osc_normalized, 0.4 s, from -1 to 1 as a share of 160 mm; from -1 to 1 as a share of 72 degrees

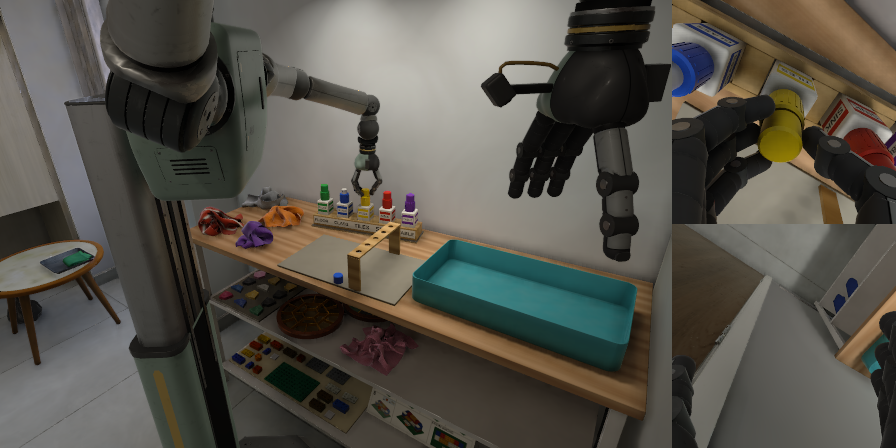R 515 -383 511, 0 0 -100, 0 100 0, 126, tips 0 -75 145, 23 74 147, 0 74 147, -23 74 147. L 380 678 163, -5 -1 -100, 100 -7 -5, 27, tips 0 21 145, 23 -15 145, 0 -24 147, -23 -15 146. Base. Camera 289 -753 670, -2 91 -41, 100 0 -5

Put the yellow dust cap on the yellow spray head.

[0.000, 0.000, 0.000, 0.000, 0.000, 0.000, -1.00, 0.000, 0.000, 0.000, 0.000, 0.000, 0.000, 0.000, 0.000, 0.000, 0.000, 0.000, 0.000, 0.000, 0.000, 0.000, 0.000, 0.000, 0.000, 0.39, 0.000, 0.042, 0.002, 0.000, -0.058, 0.006, 0.000, -0.044, 0.003, 0.000, -0.058, 0.006, 0.000, 0.000, 0.000]
